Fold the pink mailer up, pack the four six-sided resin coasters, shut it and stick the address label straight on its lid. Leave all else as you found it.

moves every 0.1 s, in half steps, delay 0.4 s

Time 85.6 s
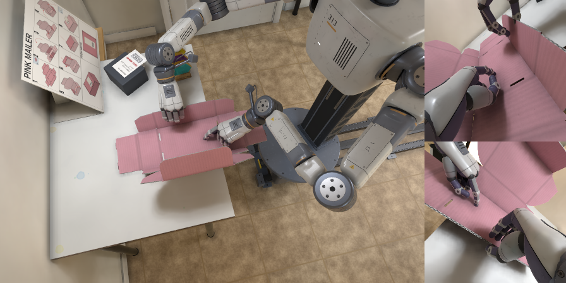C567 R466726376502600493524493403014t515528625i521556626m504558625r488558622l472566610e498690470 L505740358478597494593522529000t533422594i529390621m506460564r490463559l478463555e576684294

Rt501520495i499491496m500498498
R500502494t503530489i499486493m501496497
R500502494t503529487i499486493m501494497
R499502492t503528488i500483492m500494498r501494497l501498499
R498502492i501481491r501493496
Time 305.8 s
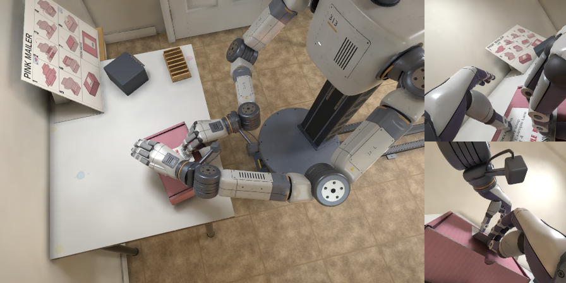C567 R478714336429564471441423475000t515539624i522552624m505553624r490543556l478541551e524721438 L452708330447580530569561460096t515507625i521395624m504393626r487393622l472395602e573690301

R537494517t499495499r500500503l500500503 Lt499515495
R544494519i500501500r500500502l500500503 Lt495514495
R538492513t498497499r500500502 Lt490511495
R525494506r500500502 Lt485508497
Rt496498500r500500502l501500501 Lt480506497
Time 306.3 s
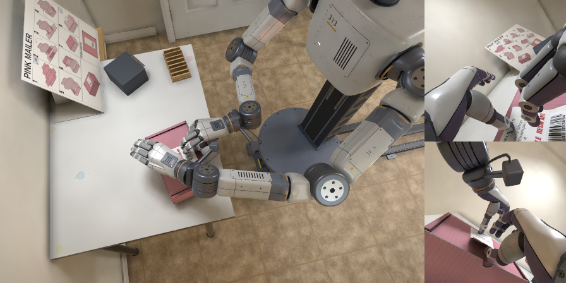C567 R479713337429564471441423475028t516523624i523566625m506567625r490540562l478539556e524721438 L451708331449580530569559459096t521511624i521395624m504393626r487393622l472395602e572689301

Rt499503501r500500502 Lt481505497
Rt500505501 Lt485505497
Rl500499501 Lt483504497
Lt481503497
R492506494 Lt480502497
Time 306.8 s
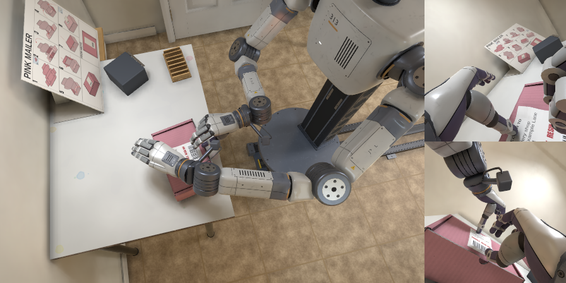C567 R486711340429564470441423475031t514521624i523567625m506567626r490540565l478540559e526723440 L452708331449581530570559460096t523516622i521395624m504393626r487393622l472395602e572689300

R487510494 Lt479501497
R487510492 Lt478500497
R487510494 Lt480500497
Lt482500497
R492506494
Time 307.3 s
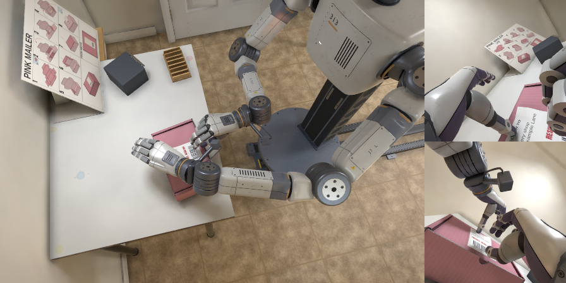C567 R486711340429564470441423475026t515526625i523567625m506567626r490540566l478539560e526723440 L452708331450581530571559460096t520516622i521395624m504393626r487393622l472395602e572689300

hold
R492504496t500498500i500502500m500503500 L494540496t491502498
R489498516t500486500i500514500m500514500 L496516495506502511500
R483488544t500475500i500526500m500524500e485496543 L500482494512502517500t500503499
R476474575t500467499i500533499m500530501e477492573 L509472510512502517500
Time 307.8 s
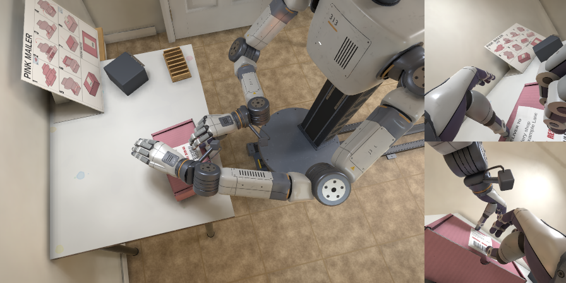C567 R485712339429564470441423475026t515526625i523567625m506567626r490540566l478539560e526723440 L452708331449581529570559460096t509513622i521395624m504393626r487393622l472395602e572689300

R474458601t501475498i500525498m500526499e474484595 L523474537t507501501
R477456617t499479496m500515499e476478607 L526490540502502506500t510499502
R475454617t500493498e479472610 L513496521t509498502
R475462598t500498500e485470595 Lt506498501
R480470574e489472577
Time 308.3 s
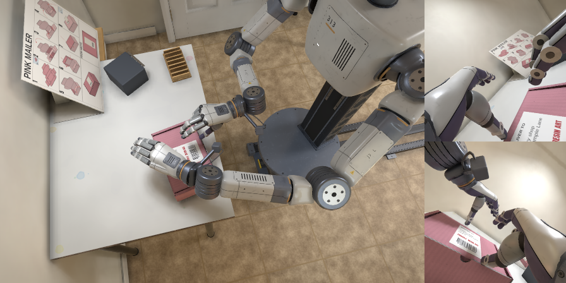C567 R482709347429564470441423475072t516505626i523594626m507591626r490540566l478539560e523722448 L452706331444576533566565462096t504514621i521395624m504393626r487393622l472395602e575692300

R491482543 Lt501500500
R496492520t500501501
hold
L500502500
hold
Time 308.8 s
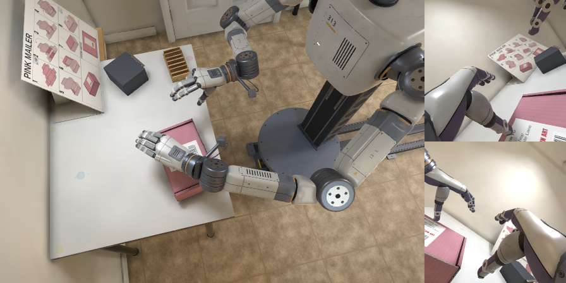C567 R476698375430564470441424475096t515487622i523606624m507606625r490540566l478539560e519715473 L455704336443575534565567462096t515512623i521395624m504393626r487393622l472395602e577693298

hold
hold
R502500499
R505498503
R508496504
hold
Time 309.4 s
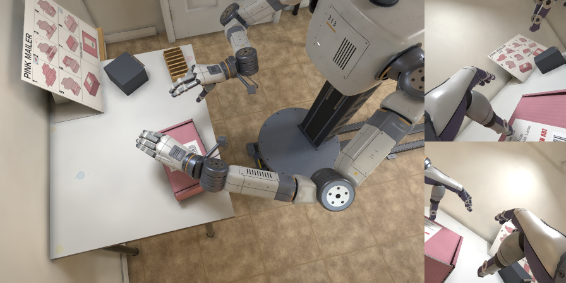C567 R476697376429564471441424475096t515488623i523606624m507606625r490540566l478539560e519714475 L455704336443575534564567462096t515512623i521395624m504393626r487393622l472395602e577693298

hold
hold
hold
hold
hold
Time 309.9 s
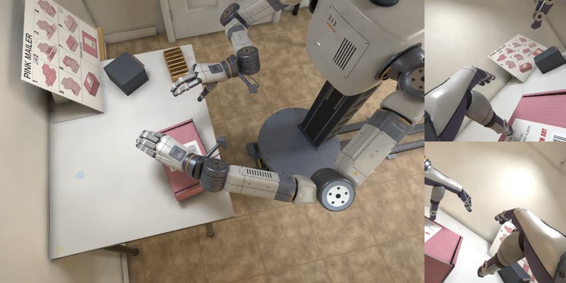C567 R477697377429564471441424475096t515488623i523606624m507606625r490540566l478539560e519714475 L455704336443575534564567462096t515512623i521395624m504393626r487393622l472395602e578693298

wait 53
L500512500
L500524500
L498540501496500495500
L498542501492500490500
L498542501492500490500
hold
Lt500507498
L496530501t499508498
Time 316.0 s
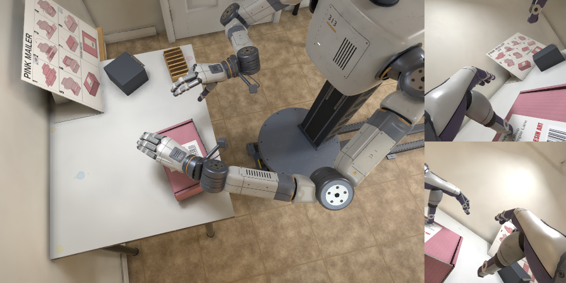C567 R478696377429564471441423475096t515488623i523606624m507606625r490540566l478539560e519714475 L455708336444576533566565462096t516511623i521395624m504393626r487393622l472395602e577695300

L498510501504502507500t499509497e509518503
L503488501509502514500t498511497e515522501
L511478503509500514500t499511496e521518493
L524474509t499508497
L538484519t500499501
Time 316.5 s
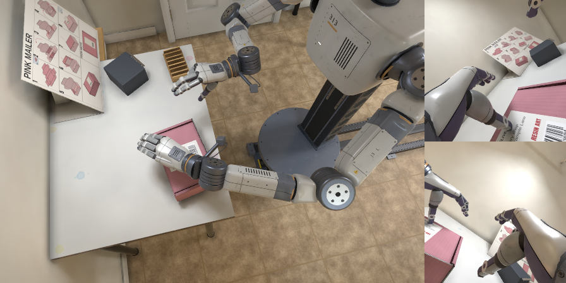C567 R478696377429564471441423475096t515488623i523606624m507606625r490540566l478539560e519714475 L456709335447580530569561460096t516506625i521395624m504393626r487393622l472395602e576691298

L544498526t500496502
L531514517
L513524506
L500536500498500492500
L497542503494500487500
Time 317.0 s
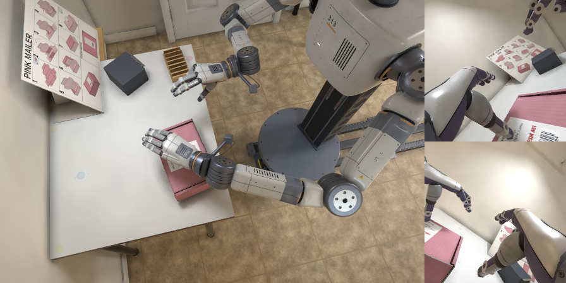C567 R477697377429564471441423475096t515488623i523606624m507606625r490540566l478539560e519715475 L460704337442575533564567462096t515517621i521395624m504393626r487393622l472395602e581693295

L498540501492500490500t501500500
hold
Lt502505499
L494528502503502501500t501507498
L497508503507502508500t500509498
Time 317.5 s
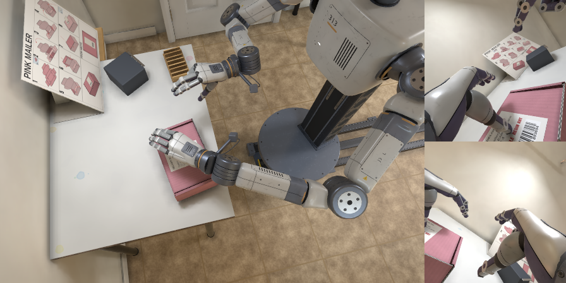C567 R478696377429564471441423475096t515488623i523606624m507606625r490540566l478539560e519715475 L464708339446578531567563461096t514509624i521395624m504393626r487393622l472395602e584693293

L503486501509502514500t500510497e516520503
L512476505508500512500t500510497
L522474510
L537484522t500499501
L542496524t500496502
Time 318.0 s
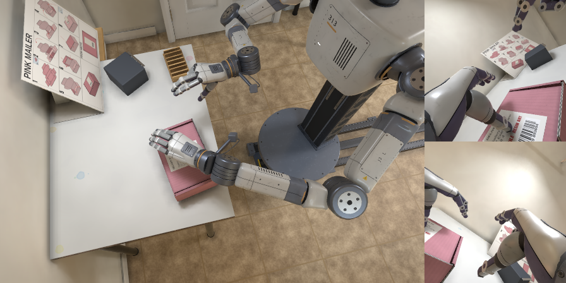C567 R478697377429564471441423475096t515488623i523606624m507606625r490540566l478539560e519715475 L464709339447579531568562460096t515508624i521395624m504393626r487393622l472395602e584692293

L531512517
L513524506
L501538502496500495500
L498544501492500490500
L498538501492502490500
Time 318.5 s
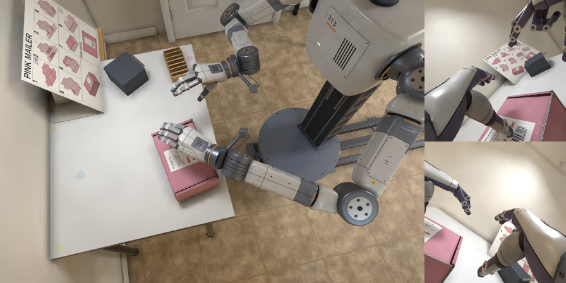C567 R477697377429564471441424475096t515488623i523606624m507606625r490540566l478539560e519714475 L471704342443575534565566462096t515515622i521395624m504393626r487393622l472395602e590692289

Lt499503499
L494530502499500498500t499507498
Lt499508498
L497530503t498509497
Lt497510497
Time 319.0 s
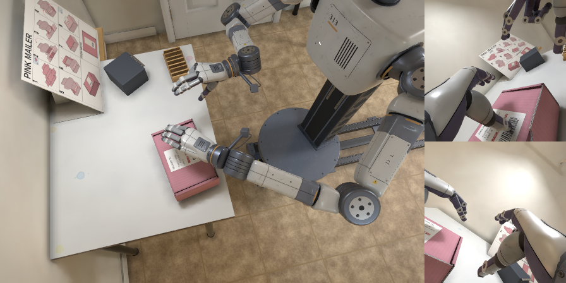C567 R478696377429564471441423475096t515488623i523606624m507606625r490540566l478539560e519714475 L473709343447579531568562460096t516507624i521395624m504393626r487393622l472395602e590691288

Lt497511496
Lt498512496
Lt498513495
Lt497514495
Lt497514495
Lt497515494
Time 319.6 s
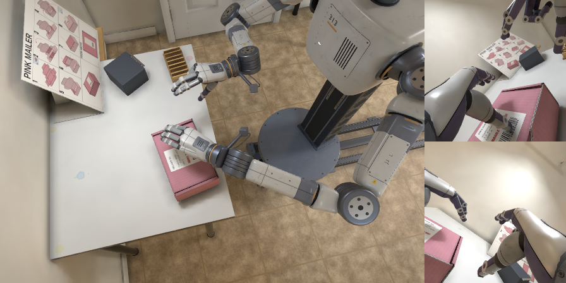C567 R478696377429564471441423475096t515488623i523606624m507606625r490540566l478539560e519714475 L472709343447580530569561460096t516507625i521395624m504393626r487393622l472395602e589690288

hold
Lt497516493
Lt497516493
Lt498517493
Lt498518492
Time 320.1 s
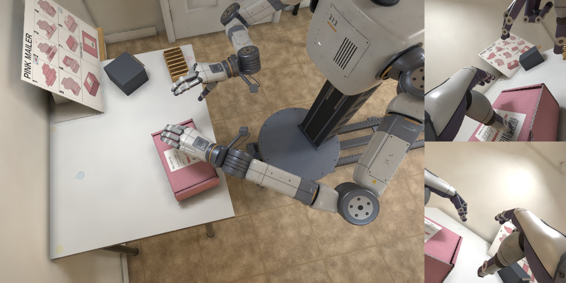C567 R478696377429564471441423475096t515488623i523606624m507606625r490540566l478539560e519714475 L472709343447580530569561460096t515508624i521395624m504393626r487393622l472395602e589690288

hold
Lt498519492
hold
Lt498519492
Lt498519491
hold
Lt498520491
hold
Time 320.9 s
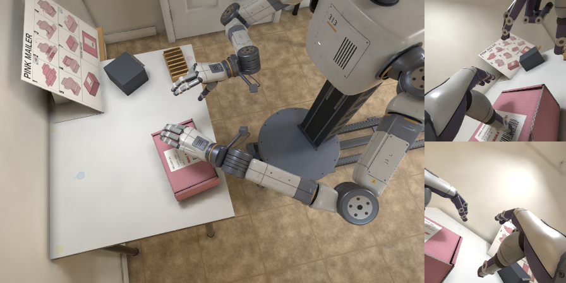C567 R478696377429564471441423475096t515488623i523606624m507606625r490540566l478539560e519714475 L472709343447579530568561460096t515510624i521395624m504393626r487393622l472395602e589691288

hold
hold
Lt498520491
hold
hold
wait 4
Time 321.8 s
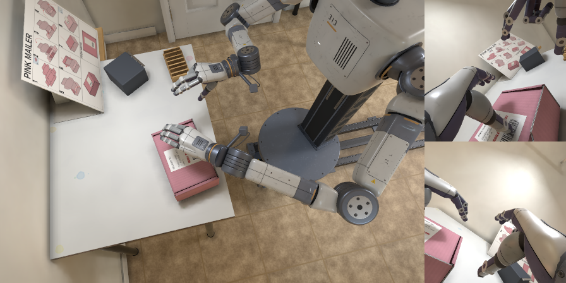C567 R478696377429564471441423475096t515488623i523606624m507606625r490540566l478539560e519714475 L472709343447579530568561460096t515511623i521395624m504393626r487393622l472395602e589691288

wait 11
Lt498519492
hold
hold
hold
hold
hold
Lt498518492
hold
hold
hold
hold
Lt498519492
Lt498519491
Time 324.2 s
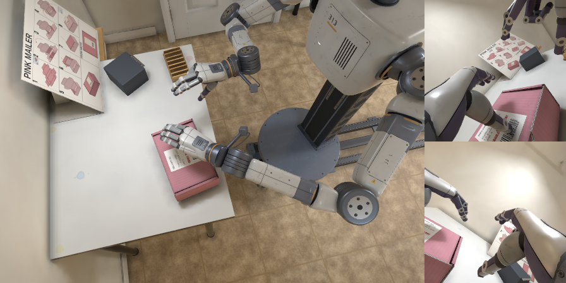C567 R478696377429564471441423475096t515488623i523606624m507606625r490540566l478539560e519714475 L472709343447579530568561460096t515510624i521395624m504393626r487393622l472395602e589691288

Lt498520491
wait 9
L504502494504502507500
L508472493508502512500
L508438491508500512500t499515493e514486485
L511414490504500507500t500496502e507464477
L536418461499502498500t501488506e529456465
L564438426498504494500t501487506e562464457
